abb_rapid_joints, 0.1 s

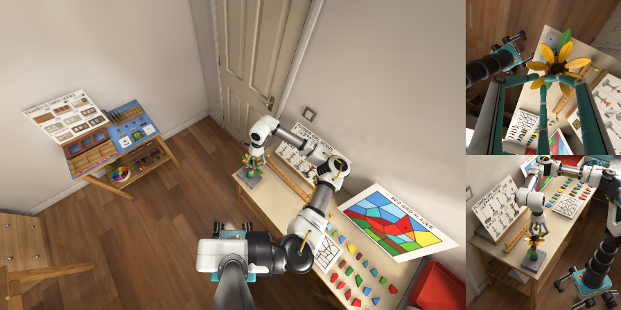R joints 90 41 -82 99 -85 101 -64, 467 -124 297, -10 -2 -99, 54 -84 -4, 15, tips 0 -17 199, 7 4 197, -15 8 199. Torso joints 417. Base. Camera 52 -6 1155, 49 1 -87, 2 -100 0
MoveAbsJ [90.2,40.8,-82.4,98.8,-85.1,101.5,-64.0], vmax, fine, tool0;
g_MoveTo 15.0;
Set_thumb [0.0,-17.2,198.8];
Set_index [6.6,3.7,197.2];
Set_middle [-14.9,8.4,199.3];
Set_torso [417.4];
Set_base [0.0,0.0,0.0];

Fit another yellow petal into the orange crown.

MoveAbsJ [89.9,40.8,-82.5,98.8,-85.3,101.2,-63.6], vmax, fine, tool0;
g_MoveTo 0.0;
Set_thumb [0.0,-11.2,197.2];
Set_index [5.9,3.6,196.7];
Set_middle [-7.5,-0.1,196.3];
Set_base [-0.1,0.0,0.0];
